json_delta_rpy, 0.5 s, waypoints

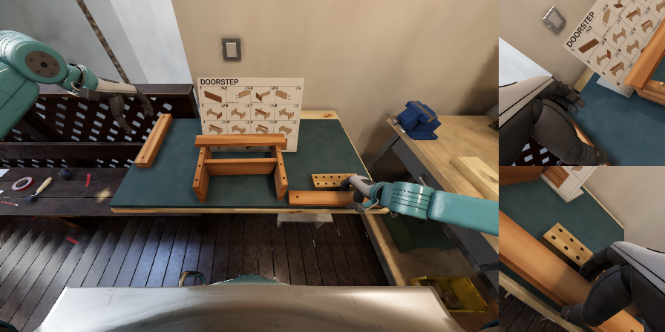R 389 -343 56, 1 0 -100, 100 -5 1, 46, tips 15 16 124, 21 77 125, 4 77 125. L 535 332 277, 0 0 -100, -95 32 0, 72, tips 15 -3 124, 21 -90 125, 4 -90 125. Base. Head 0 52. Camera 114 0 582, 62 0 -78, 0 -100 0

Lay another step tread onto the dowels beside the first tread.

{"right": {"position": {"x": -0.4, "y": 0.0, "z": 154.8}, "grip": 0.33, "thumb": {"thumb_x": 2.4, "thumb_y": 29.9, "thumb_z": -7.1}, "index": {"index_x": -0.8, "index_y": -19.7, "index_z": -4.1}, "middle": {"middle_x": 0.3, "middle_y": -9.7, "middle_z": -2.1}}, "left": {"position": {"x": -0.3, "y": 0.0, "z": 0.1}, "thumb": {"thumb_x": 0.1, "thumb_y": 0.1, "thumb_z": 0.0}, "index": {"index_x": 0.0, "index_y": -0.2, "index_z": 0.0}, "middle": {"middle_x": 0.1, "middle_y": 0.8, "middle_z": 0.2}}, "base": {"forward": 0.0, "left": 0.1, "turn_left": 0.0}, "head": {"pan": 0.1, "tilt": -0.1}}
